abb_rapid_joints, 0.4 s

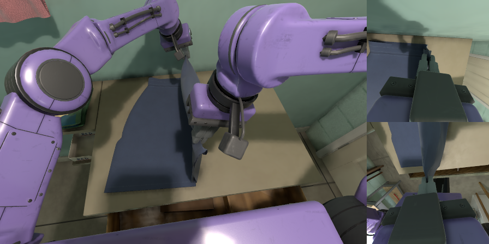R joints 142 49 77 135 -21 -86 108, 283 -66 1077, 1 26 -97, -5 -96 -26, 4. L joints 113 -13 40 40 -8 -60 42, 676 -95 976, 30 -36 -88, -16 -93 32, 8. Torso joints 700. Base. Head -8 58. Camera 119 -10 1401, 53 -7 -85, -14 -99 0
T_ROB_R: MoveAbsJ [141.6,49.3,77.3,135.3,-21.0,-85.7,108.4], vmax, fine, tool0;
T_ROB_R: g_MoveTo 3.9;
T_ROB_L: MoveAbsJ [113.1,-12.9,40.1,40.3,-8.0,-60.2,42.3], vmax, fine, tool0;
T_ROB_L: g_MoveTo 8.3;
Set_torso [699.6];
Set_base [0.0,0.0,0.0];
Set_head [-7.9,57.9];

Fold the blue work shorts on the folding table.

T_ROB_R: MoveAbsJ [130.2,47.8,87.0,134.9,-25.1,-90.3,116.0], vmax, fine, tool0;
T_ROB_R: g_MoveTo 0.0;
T_ROB_L: MoveAbsJ [113.5,-11.4,40.5,42.6,-8.2,-58.5,40.9], vmax, fine, tool0;
T_ROB_L: g_MoveTo 4.0;
